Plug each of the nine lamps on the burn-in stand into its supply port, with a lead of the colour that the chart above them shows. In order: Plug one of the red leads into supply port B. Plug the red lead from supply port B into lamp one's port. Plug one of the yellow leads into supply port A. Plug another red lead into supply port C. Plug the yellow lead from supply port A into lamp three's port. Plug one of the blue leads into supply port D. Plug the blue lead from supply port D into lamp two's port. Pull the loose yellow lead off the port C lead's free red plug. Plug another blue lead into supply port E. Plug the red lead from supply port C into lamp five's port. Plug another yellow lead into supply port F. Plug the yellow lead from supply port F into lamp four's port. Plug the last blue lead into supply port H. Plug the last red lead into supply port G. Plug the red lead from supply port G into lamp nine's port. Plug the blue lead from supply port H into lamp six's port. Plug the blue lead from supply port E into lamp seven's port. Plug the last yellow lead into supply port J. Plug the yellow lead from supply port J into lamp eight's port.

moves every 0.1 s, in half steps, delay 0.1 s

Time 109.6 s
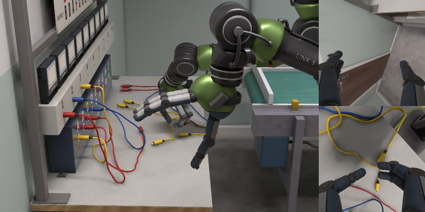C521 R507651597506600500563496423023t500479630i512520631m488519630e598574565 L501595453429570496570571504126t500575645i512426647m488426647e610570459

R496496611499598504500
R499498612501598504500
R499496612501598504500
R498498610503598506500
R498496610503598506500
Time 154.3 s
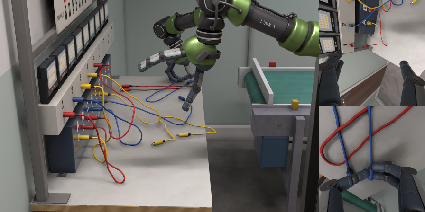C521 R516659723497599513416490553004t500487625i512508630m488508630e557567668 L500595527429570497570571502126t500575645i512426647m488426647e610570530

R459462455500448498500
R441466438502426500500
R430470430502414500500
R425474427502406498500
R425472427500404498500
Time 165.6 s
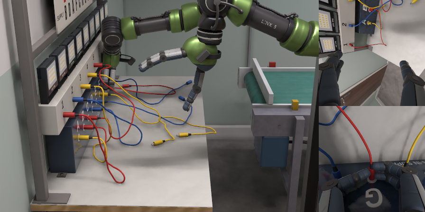C521 R451643658488599494502495400004t500489626i512509630m488510631e541565641 L501595526429570497570571503126t500575645i512426647m488426647e610570530

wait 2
R496496501t500511493i500490494m500489493
R502496500t500503498i500498498m500497497
Rt500494502i500507500m500506499
R502496500t500491503i500510501m500509500
Rt500491503i500510501m500509500
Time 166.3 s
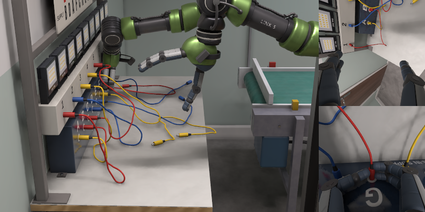C521 R450643658488599494502495400007t500487627i512511630m488512630e541565641 L500595526429570497570571503126t500575645i512426647m488426647e610570530

R506496499m500505501
R514484499t500498500i500502500
R521470502
R523450516t500501500
R523440534500498498500
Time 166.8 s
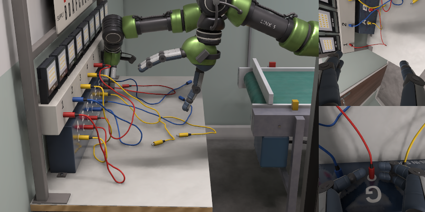C521 R452641658488599494502495400024t500479629i512520631m488520631e544566641 L500595526429570497570571503126t500575645i512426647m488426647e610570530

R523456569500496498500
R523482599501494496500
R525516621501492496500
R525538632502492498500
R527552633502494498500
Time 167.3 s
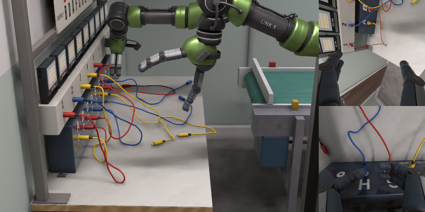C521 R456634673490599494505495400023t500480629i512520631m488520631e548568645 L500595526429570497570571503126t500575645i512426647m488426647e610570530

R529554631504494497500
R528552625504494497500
R526548615504494499500
R522540594502494500500
R517528568
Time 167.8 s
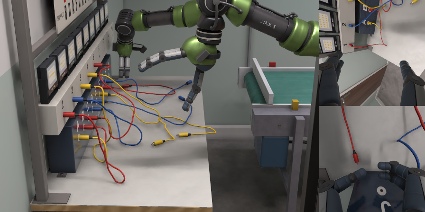C521 R461646702492600494510495401023t500480629i512520631m488520631e544565656 L500595526429570497570571503126t500575645i512426647m488426647e610570530

R509514539
hold
hold
R502498500
hold
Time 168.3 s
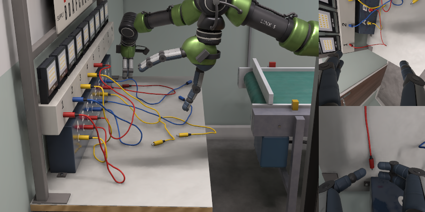C521 R463650711492600495512496401023t500480629i512520631m488520631e542563660 L500595527429570497570571503126t500575645i512426647m488426647e610570530

R502500500
R502510498
R502522498502500500500
R504532497
R504534497
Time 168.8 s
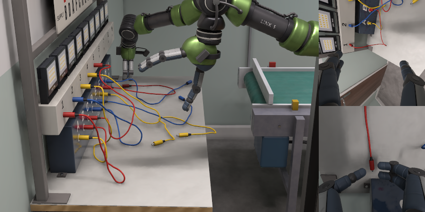C521 R463652711493600495512496401023t500480629i512520631m488520631e542562661 L500595527429570497570571503126t500575645i512426647m488426647e610570530

R504532497
R502526498
R502522500
R502520500t500504500i500496500m500496500
R502516500t500505500i500495500m500495500
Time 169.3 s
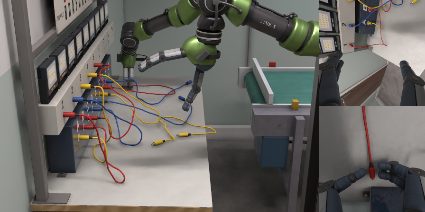C521 R464659711493600496512496401023t500480629i512520631m488520631e537560663 L500595527429570497570571503126t500575645i512426647m488426647e610570530

R502512498t500505500i500495500m500495500
R503512495t500504501i500495500m500495500
Rt500504501i500495500m500498500
Rt500504501i500495500m500501500
Ri500495500
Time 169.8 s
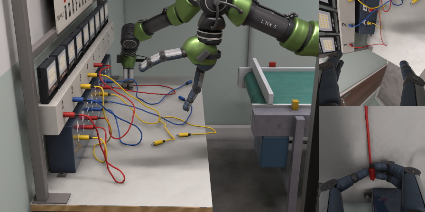C521 R463660712492600497512497401011t500485628i512512631m488514631e535557664 L500595527429570497570571503126t500575645i512426647m488426647e610570530

Rt500499501i500499500m500499500
R506510491t500504498i500496498m500494498
Rt500511493i500492495m500489495
Rt500515490i500489493m500488493
Rt500513492m500490494
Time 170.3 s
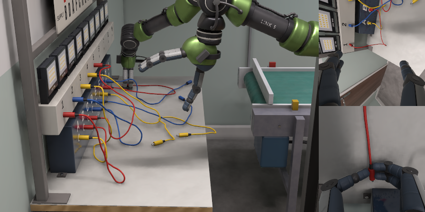C521 R463661711492600496512497401005t500488626i512509629m488511630e534557664 L500595526429570497570571503126t500575645i512426647m488426647e610570530

Ri500490495
hold
R505504495
R505498495
R505492495
R507480497
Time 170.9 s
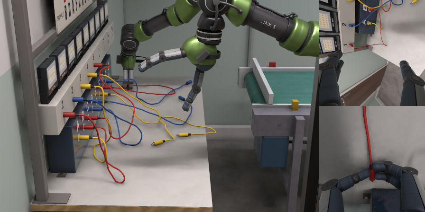C521 R463661711493600496512497401005t500488626i512509629m488511629e535557664 L500595526429570497570571503126t500575645i512426647m488426647e610570530

R508464500
R510434512500502500500
R513406524500504500500
R515378536500506500500
R516364542498506500500
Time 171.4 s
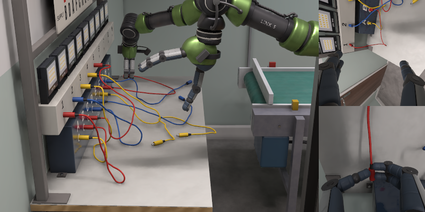C521 R465648713493600496510497401004t500489626i512509629m488511629e543563661 L500595526429570497570571503126t500575645i512426647m488426647e610570530

R517356546498506498500
R513356546498508498500
R502368544
R485386539498506498500
R466422527
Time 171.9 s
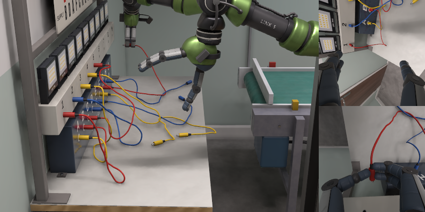C521 R467619723492600495505496400004t500489626i512510629m488511629e546564663 L500595527429570497570571503126t500575645i512426647m488426647e610570530

R456458514
R464486505
hold
hold
hold
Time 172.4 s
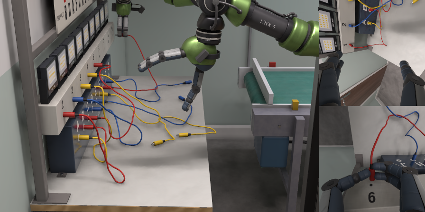C521 R460612726493600494504495400004t500489626i512510630m488511629e539559667 L500595527429570497570571503126t500575645i512426647m488426647e610570530

hold
hold
hold
R498500500502506498500
R494500503502510498500
R493500503502510498500
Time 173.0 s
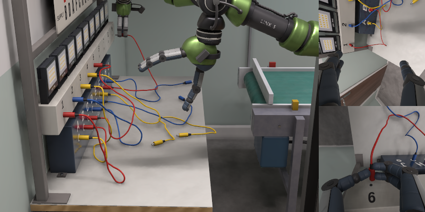C521 R460612726493600495503495400004t500489626i512510630m488511629e538559667 L500595527429570497570571503126t500575645i512426647m488426647e610570530

R490498502
R488498500
R486496501
R484496501
R484496499
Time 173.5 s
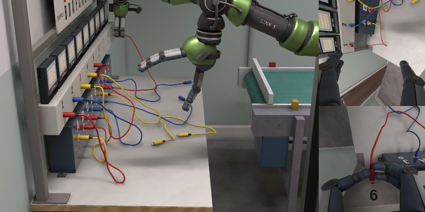C521 R457612727494600496499495400004t500489626i512510630m488511629e535556668 L500595527429570497570571503126t500575645i512426647m488426647e610570530

R482496499
R482496499
R484494501
R486496501
hold
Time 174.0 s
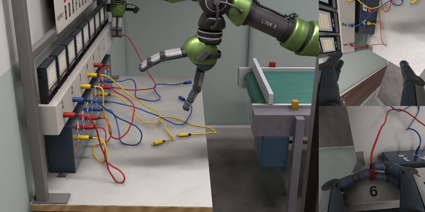C521 R455612727494600496498495400004t500489626i512510630m488511630e532554669 L501595527429570497570571502126t500575645i512426647m488426647e610570530

R494496499
hold
Ri500489494m500489494
R500496498t500507497i500494496m500493496
R504496499t500498501i500503499m500502499
R506496499t500491504i500509501m500507501
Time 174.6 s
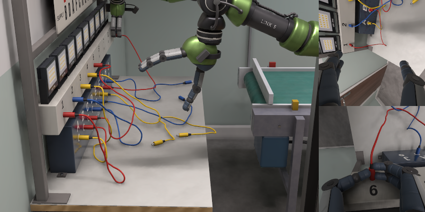C521 R454612727494600496499496400005t500489626i512510630m488511630e532554669 L500595527429570497570571503126t500575645i512426647m488426647e610570530

Rt500490504i500510501m500508501
Rt500491503i500508501m500507501
R506492499t500496500i500503500m500503500
R512480498t500499500
R522470498498502500500t500501500
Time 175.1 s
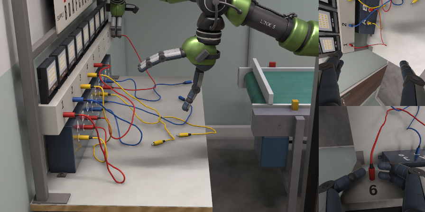C521 R455612727494600496499496400025t500478630i512520631m488520631e533555669 L500595526429570497570571503126t500575645i512426647m488426647e610570530

R542466496498516500500t500501500
R564470494498534500500
R588486490496556501500
R601506487494574501500
R607532484494586503500
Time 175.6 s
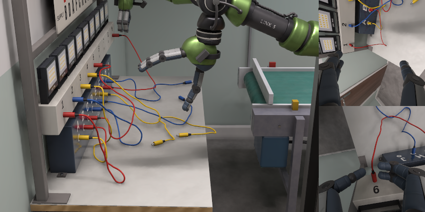C521 R465606726493600496482494402024t500479630i512520630m488520630e539559667 L500595527429570497570571503126t500575645i512426647m488426647e610570530

R605554484494590503500
R603568483496592503500
R601574483496592503500
R598576481497592505500
R598576481497590507500
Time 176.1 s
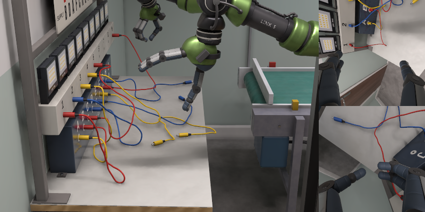C521 R487617724487599499425489434024t500479630i512520630m488520630e551566663 L500595527429570497570571503126t500575645i512426647m488426647e610570530

R598576481500590508500
R598576481501590508500
R596576482501590508500
R596576482501590508500
R592572483500586508500
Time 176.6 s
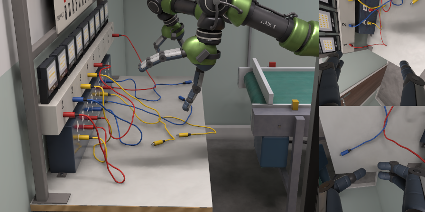C521 R507634720483598509401483496024t500479630i512520630m488520630e564572658 L500595527429570497570571503126t500575645i512426647m488426647e610570530

R585568484499580506500
R569554487498566502500
R551540490498552498500
R529520494498530498500
R516510497498514498500
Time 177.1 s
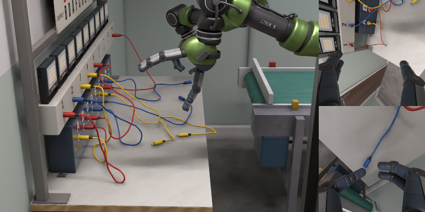C521 R524648718487598517415480549024t500479630i512520630m488520630e573574653 L500595526429570497570571503126t500575645i512426647m488426647e610570530

hold
hold
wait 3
R500496500
hold
hold
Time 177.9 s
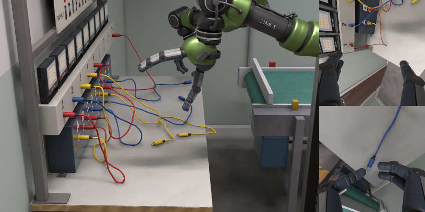C521 R526649718489598517418481554024t500479630i512520630m488520630e573574653 L500595527429570497570571503126t500575645i512426647m488426647e610570530

hold
R502502500500508500500
R500506500502520502500
R500510500503534504500
R498514500503546504500
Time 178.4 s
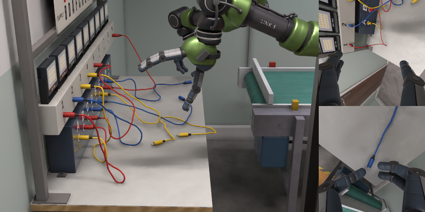C521 R526650718490598518422481560024t500479630i512520630m488520630e573574654 L500595526429570497570571503126t500575645i512426647m488426647e610570530

R498516502503552504500
R496516503505552503500
R496514501505544503500
R498512500503534504500
R500514500500520502500
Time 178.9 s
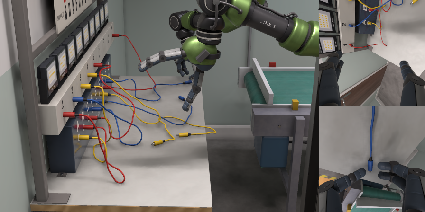C521 R525653719494597524446477581024t500479630i512520630m488520630e572573655 L500595527429570497570571503126t500575645i512426647m488426647e610570530

R502516500
R502518500
R502520498
R500520498
R502520498t500504500i500496500m500496500
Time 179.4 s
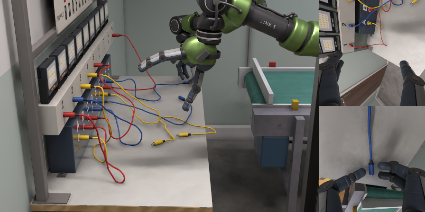C521 R525658719496597524454477586024t500479630i512520630m488520630e571573656 L500595527429570497570571503126t500575645i512426647m488426647e610570530

R502522500t500505500i500495500m500495500
R502524500
R498524502t500503501i500495500m500495500
R497520507t500502502i500500501m500500501
Rt500501503i500501500m500501500
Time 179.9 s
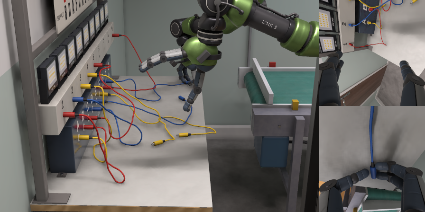C521 R525660718496597524454477586013t500486626i512515630m488515630e570573657 L501595526429570497570571503126t500575645i512426647m488426647e610570530

Rt500501503i500501500m500501500
hold
Rt500500502i500495498m500495498
Rt500505498i500490495m500490495
Rt500509495i500486493m500487493
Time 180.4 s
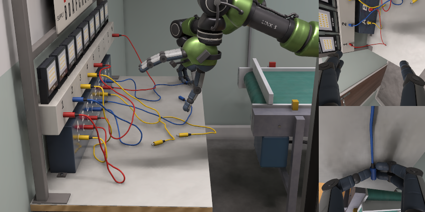C521 R525661718496597524454477586008t500490625i512515630m488515630e570573657 L501595526429570497570571503126t500575645i512426647m488426647e610570530

Ri500488494m500489494
hold
Ri500490496
R500508502
R500500502
R500492502
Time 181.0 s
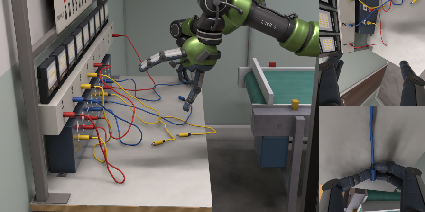C521 R525661718496597524454476586005t500491623i512513628m488513629e570573658 L500595526429570497570571503126t500575645i512426647m488426647e610570530

R498482500
R495472495502494500500
R484462481502474502500t500506498i500492497m500492497
R473458464502450502500t500505499i500493497m500494498
R462456452502428502500t500506498
